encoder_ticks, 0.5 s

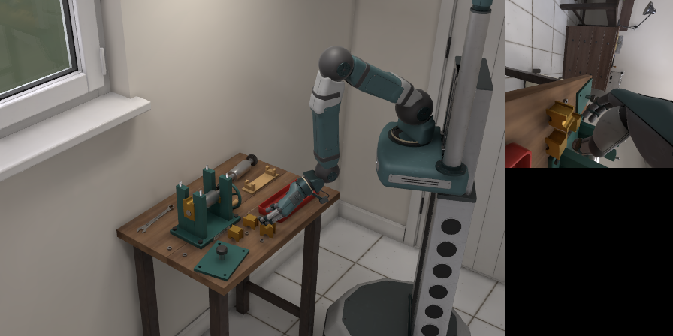R joints -33 51 135 -68 -66, 476 245 74, 80 -13 -59, 17 99 0, 42, tips 15 18 124, 24 75 126, 7 75 125. Torso joints 658. Base. Camera 168 1896 1266, 18 -84 -52, -98 -21 0
1668,2627,3581,1280,1295,42,15,18,124,24,75,126,7,75,125,658,0,0,2048

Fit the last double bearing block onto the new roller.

1667,2701,3541,1251,1297,42,15,18,124,24,75,126,7,76,125,658,0,0,2048
